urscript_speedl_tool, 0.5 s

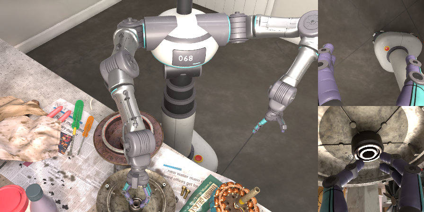R -57 782 400, -6 89 -46, 99 -1 -16, 18, tips 0 -14 95, 8 16 96, -8 15 96. L 375 839 696, 0 100 0, -99 0 -11, 83, tips 0 50 96, 8 -49 97, -8 -49 97. Camera 825, 0 72 69, 100 0 0

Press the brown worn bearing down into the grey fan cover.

speedl(in_tool([0.007, -0.001, 0.013, 0.00, 0.00, 0.00]), a=5) # right
rq_move(185) # right
set_thumb([0.000, -0.013, 0.004]) # right
set_index([0.000, 0.003, 0.001]) # right
set_middle([0.000, 0.006, 0.002]) # right
speedl(in_tool([0.000, 0.000, 0.000, 0.00, 0.00, 0.00]), a=5) # left
rq_move(0) # left
set_thumb([0.000, 0.000, 0.000]) # left
set_index([0.000, 0.000, 0.000]) # left
set_middle([0.000, 0.000, 0.000]) # left
